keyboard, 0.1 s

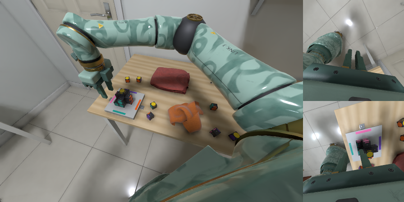R -185 311 291, -1 100 0, 29 0 96, 36. L -388 270 -26, 0 100 -1, -43 1 90, 12. Base. Head -30 52. Camera 452, 0 79 61, 100 0 0

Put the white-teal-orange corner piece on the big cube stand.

R> d9 w3 e2
